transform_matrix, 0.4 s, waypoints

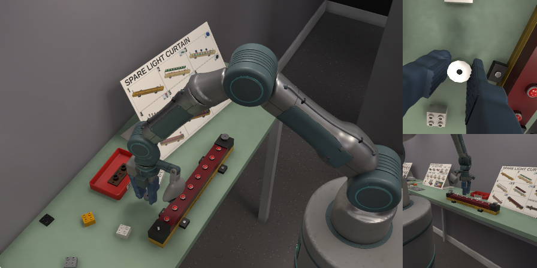R 606 106 50, 0 0 -100, -100 4 0, 24. Base. Camera 75 899 1276, 30 -64 -71, -91 -42 0
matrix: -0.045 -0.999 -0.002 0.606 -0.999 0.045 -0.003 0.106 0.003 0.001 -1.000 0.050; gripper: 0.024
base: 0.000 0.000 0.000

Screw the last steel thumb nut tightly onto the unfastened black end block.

matrix: 0.148 -0.989 0.001 0.553 -0.989 -0.148 -0.006 0.162 0.006 0.000 -1.000 0.078; gripper: 0.000
base: 0.001 0.000 0.000
